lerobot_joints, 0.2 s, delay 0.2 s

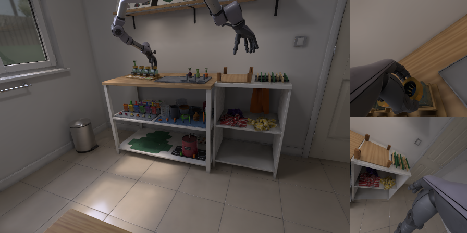R joints -42 68 107 27 -23 42, 353 -517 1131, 0 0 -100, 100 0 0, 96, tips 15 -12 123, 26 105 124, 5 106 125, -16 106 122, -40 102 103. L joints -24 28 82 -9 -34 64, 301 524 975, 0 0 -100, -76 -65 0, 51, tips 15 -13 124, 23 -80 125, 5 -79 125, -12 -43 55, -28 -41 51. Torso joints 784. Base. Camera -549 -1259 1206, 48 80 -37, 85 -53 -6
{"right_j1.pos": -42.1, "right_j2.pos": 67.6, "right_j3.pos": 106.6, "right_j4.pos": 26.8, "right_j5.pos": -23.0, "right_j6.pos": 42.4, "right_grip.pos": 100, "right_thumb_x.pos": 15.0, "right_thumb_y.pos": -12.1, "right_thumb_z.pos": 123.1, "right_index_x.pos": 25.9, "right_index_y.pos": 105.4, "right_index_z.pos": 124.4, "right_middle_x.pos": 5.0, "right_middle_y.pos": 106.3, "right_middle_z.pos": 125.3, "right_ring_x.pos": -16.1, "right_ring_y.pos": 106.2, "right_ring_z.pos": 121.7, "right_little_x.pos": -39.7, "right_little_y.pos": 102.0, "right_little_z.pos": 103.2, "left_j1.pos": -23.8, "left_j2.pos": 27.8, "left_j3.pos": 82.2, "left_j4.pos": -9.2, "left_j5.pos": -34.3, "left_j6.pos": 64.1, "left_grip.pos": 54, "left_thumb_x.pos": 15.0, "left_thumb_y.pos": -13.2, "left_thumb_z.pos": 124.4, "left_index_x.pos": 23.5, "left_index_y.pos": -80.2, "left_index_z.pos": 125.4, "left_middle_x.pos": 5.0, "left_middle_y.pos": -79.0, "left_middle_z.pos": 125.5, "left_ring_x.pos": -11.8, "left_ring_y.pos": -43.1, "left_ring_z.pos": 55.3, "left_little_x.pos": -27.8, "left_little_y.pos": -40.5, "left_little_z.pos": 50.7, "t1.pos": 783.5, "forward.pos": 0.0, "left.pos": 0.0, "turn_left.pos": 0.0}

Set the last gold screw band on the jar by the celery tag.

{"right_j1.pos": -42.3, "right_j2.pos": 67.7, "right_j3.pos": 106.6, "right_j4.pos": 26.4, "right_j5.pos": -22.9, "right_j6.pos": 42.8, "right_grip.pos": 100, "right_thumb_x.pos": 15.0, "right_thumb_y.pos": -12.0, "right_thumb_z.pos": 123.1, "right_index_x.pos": 25.9, "right_index_y.pos": 105.4, "right_index_z.pos": 124.4, "right_middle_x.pos": 5.0, "right_middle_y.pos": 106.3, "right_middle_z.pos": 125.3, "right_ring_x.pos": -16.1, "right_ring_y.pos": 106.2, "right_ring_z.pos": 121.8, "right_little_x.pos": -39.7, "right_little_y.pos": 102.0, "right_little_z.pos": 103.2, "left_j1.pos": -25.8, "left_j2.pos": 36.5, "left_j3.pos": 83.7, "left_j4.pos": 36.2, "left_j5.pos": -22.2, "left_j6.pos": 3.5, "left_grip.pos": 38, "left_thumb_x.pos": 16.4, "left_thumb_y.pos": -33.8, "left_thumb_z.pos": 121.3, "left_index_x.pos": 22.6, "left_index_y.pos": -70.2, "left_index_z.pos": 124.3, "left_middle_x.pos": 5.0, "left_middle_y.pos": -69.7, "left_middle_z.pos": 123.8, "left_ring_x.pos": -11.6, "left_ring_y.pos": -42.7, "left_ring_z.pos": 55.7, "left_little_x.pos": -27.6, "left_little_y.pos": -40.6, "left_little_z.pos": 50.7, "t1.pos": 783.3, "forward.pos": -0.1, "left.pos": 0.0, "turn_left.pos": 0.0}
